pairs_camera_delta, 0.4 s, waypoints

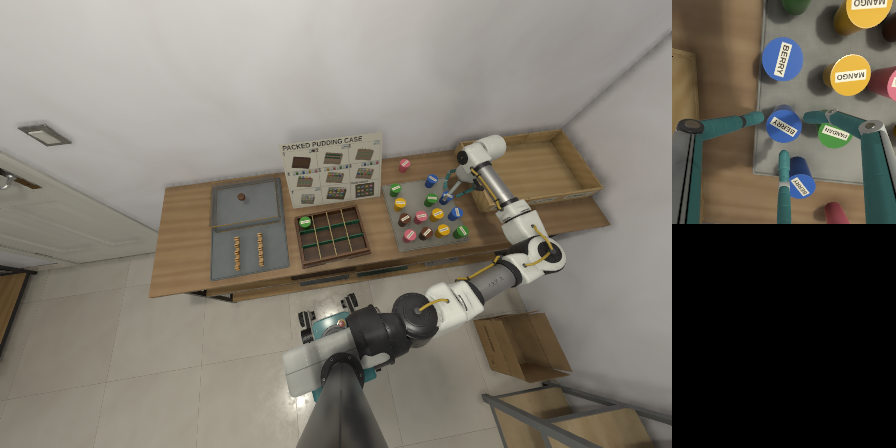R 509 -135 1040, 0 39 92, -97 -22 10, 59, tips 0 -36 199, 31 17 199, -31 18 199. Base. Camera 980, -1 -39 -92

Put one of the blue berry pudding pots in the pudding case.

position x=+0 y=+8 z=+17 rotation rx=-0.2 ry=-0.1 rz=-0.2 grip=-1 thumb thumb_x=+0 thumb_y=+0 thumb_z=-1 index index_x=+0 index_y=+0 index_z=+0 middle middle_x=+0 middle_y=+0 middle_z=+0 | base forward=+0 left=+0 turn_left=+0.0
